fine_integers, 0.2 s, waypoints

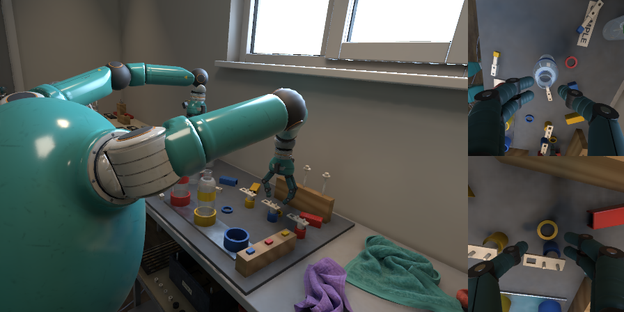R 589 -248 84, -1 -2 -100, 0 -100 2, 51, tips 0 -35 145, 12 33 146, -12 33 147. L 590 153 222, -3 1 -100, 99 -12 -3, 33, tips 0 25 145, 12 -25 146, -12 -25 147. Base. Camera -256 -602 510, 80 52 -31, 57 -82 8
58920,-24840,8384,31263,49,-123,5083,0,-3461,14528,1151,3342,14645,-1152,3322,14673,59025,15284,22174,-23362,-20647,237,3316,0,2547,14498,1151,-2473,14634,-1152,-2485,14659,0,0,0

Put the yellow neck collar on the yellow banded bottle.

59240,-25016,7784,31249,47,-66,5110,0,-3478,14524,1151,3249,14644,-1151,3309,14657,58907,15265,22273,-23362,-20650,246,3358,0,2642,14495,1151,-2484,14628,-1152,-2497,14653,-1,9,-1
